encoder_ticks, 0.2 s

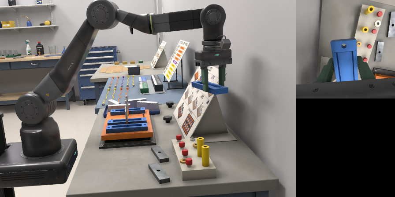R joints 9 49 38 0 93 64, 698 -171 241, 1 0 -100, -96 -28 0, 48. Torso joints 455. Base. Camera 449 -1183 454, 3 97 -23, 100 -4 -6
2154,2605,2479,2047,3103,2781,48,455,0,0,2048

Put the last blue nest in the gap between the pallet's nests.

2129,2538,2557,2047,3092,2681,36,455,0,0,2048
